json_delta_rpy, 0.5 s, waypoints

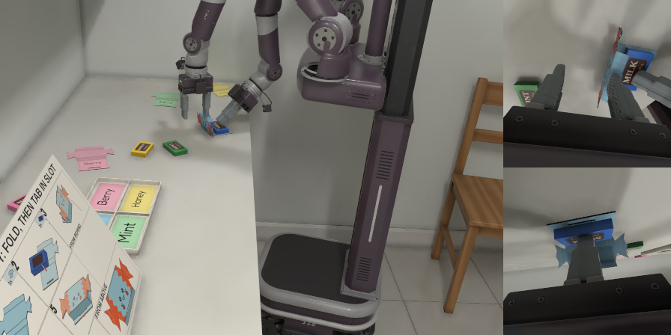R 375 80 34, 55 47 -69, -64 77 1, 0. L 445 139 68, 0 0 -100, -76 -65 0, 59. Base. Camera -63 1649 712, 18 -87 -46, -97 -24 7

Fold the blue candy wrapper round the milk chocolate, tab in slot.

{"right": {"position": {"x": -1.1, "y": -1.8, "z": -7.6}, "rotation": {"roll": -0.7, "pitch": 0.9, "yaw": 0.0}}, "left": {"position": {"x": 12.4, "y": 9.6, "z": -14.0}, "rotation": {"roll": 0.1, "pitch": -0.1, "yaw": 0.1}}}
